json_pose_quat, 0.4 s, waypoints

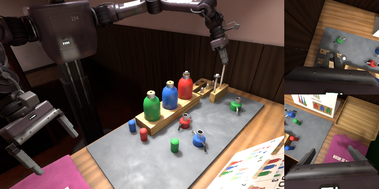R 647 -277 255, 39 22 -89, 48 -88 0, 110. L 659 573 246, 40 7 -91, 19 -98 0, 12. Base. Camera 1024 -270 585, -68 51 -53, 64 76 -8
{"right": {"position": [0.647, -0.277, 0.255], "rotation": [0.057, -0.943, -0.242, -0.223], "gripper": 0.110}, "left": {"position": [0.659, 0.573, 0.246], "rotation": [0.019, -0.974, -0.091, -0.209], "gripper": 0.012}, "base": [0.000, 0.000, 0.000]}

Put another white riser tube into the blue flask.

{"right": {"position": [0.646, -0.278, 0.255], "rotation": [0.057, -0.942, -0.242, -0.224]}, "left": {"position": [0.641, 0.541, 0.385], "rotation": [0.003, -0.977, -0.021, -0.210], "gripper": 0.009}}
